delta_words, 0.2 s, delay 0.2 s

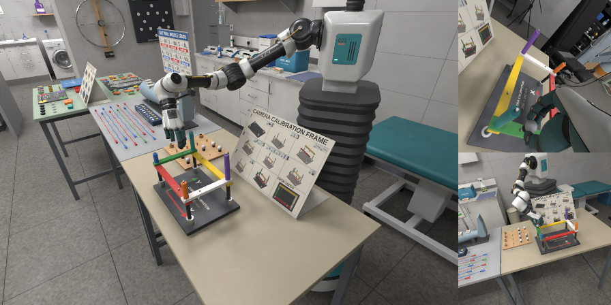R -213 478 883, 0 100 0, 36 0 -93, 17, tips 15 30 124, 24 62 125, 6 62 125, -10 41 62, -22 40 56. Base. Camera 1466, -2 52 86, 100 4 0

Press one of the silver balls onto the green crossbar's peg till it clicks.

R down 10 near 2 tipaway 0 close 17t501514496i499494498m500494497r500502495l500502497 B500500500
